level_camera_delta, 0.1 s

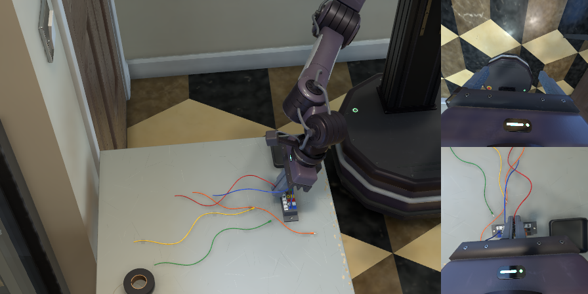R 93 1230 898, -42 91 -4, -8 0 100, 4. L 600 1299 1184, 0 100 0, -100 0 -9, 110. Camera 2027, -2 77 64, 100 3 0

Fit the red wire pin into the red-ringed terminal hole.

R505497499501500499501 L500500500
